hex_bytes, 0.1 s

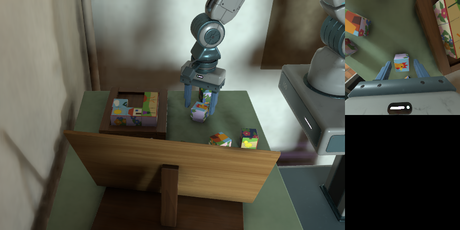R 92 570 840, -1 100 0, -91 -1 42, 62. Camera 612, 2 58 81, 100 -3 0

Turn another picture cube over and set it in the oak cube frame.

800800800800800800706
